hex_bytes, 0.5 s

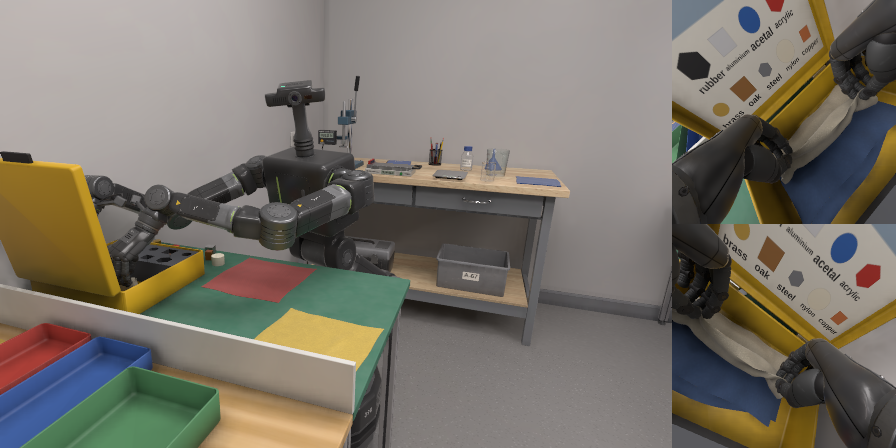R -680 455 1067, 3 100 6, -32 7 -94, 0, tips 16 45 122, 20 59 125, 4 58 125, -12 53 121, -28 55 109. L -532 454 997, -10 99 9, 60 -1 80, 0, tips 16 -45 122, 21 -58 125, 4 -57 123, -12 -54 122, -27 -56 109. Base. Camera 1307, 1 29 96, 100 -2 0

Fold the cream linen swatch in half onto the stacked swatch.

7F977789B86D7F5802FFF8008008008008008008008008008008008008008008008158958A57B87F87FBFFF800800800800800800800800800800800800800800800800800800
